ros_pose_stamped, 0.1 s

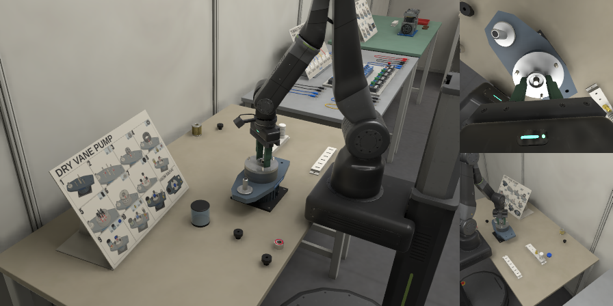R 344 49 135, 0 0 -100, 81 -59 0, 39. Base. Camera -133 1116 799, 43 -76 -48, -87 -50 1
pose: {position: {x: 0.3443, y: 0.0492, z: 0.1353}, orientation: {x: -0.891, y: -0.453, z: 0.003, w: 0.000}}
gripper: {position: 0.0392}
base: {forward: 0.0000, left: 0.0000, turn_left: 0.000}

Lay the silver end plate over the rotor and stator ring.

pose: {position: {x: 0.3441, y: 0.0492, z: 0.1351}, orientation: {x: -0.891, y: -0.453, z: 0.003, w: 0.000}}
gripper: {position: 0.0542}
